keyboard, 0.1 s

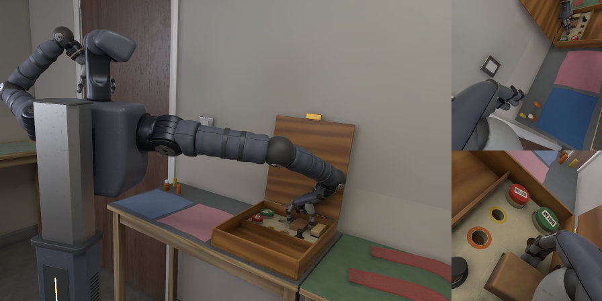R 312 523 1157, 2 100 2, -82 0 57, 58, tips 14 10 125, 24 83 125, 7 83 125, -10 41 60, -22 40 55. L -502 81 1306, 4 100 -2, -97 3 -26, 96, tips 15 12 123, 21 -106 124, 4 -106 125, -13 -107 122, -28 -104 102. Base. Camera 564, 1 22 98, 100 -6 0

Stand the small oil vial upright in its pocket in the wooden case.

R> ring 0 0 1
